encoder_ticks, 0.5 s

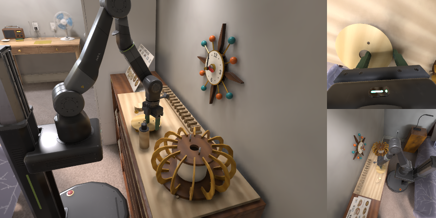R joints -10 39 111 1 30 -16, 433 2 52, 0 0 -100, 44 -90 -1, 65. Torso joints 469. Base. Camera 196 -855 655, 28 82 -49, 95 -31 4
1931,2495,3313,2054,2386,1866,65,469,0,0,2048

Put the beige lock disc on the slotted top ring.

1947,2408,3298,2052,2487,1875,56,469,0,0,2048
